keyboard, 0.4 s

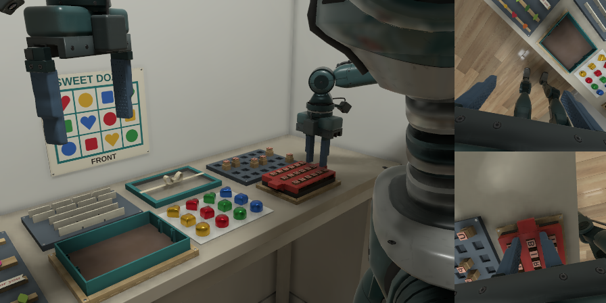R 231 342 948, 0 100 0, 65 0 -76, 32. L -156 103 431, 0 100 0, 34 0 94, 110. Base. Camera 398, 0 32 95, 100 1 0

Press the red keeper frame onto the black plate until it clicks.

R> a45 r1 s38 x6
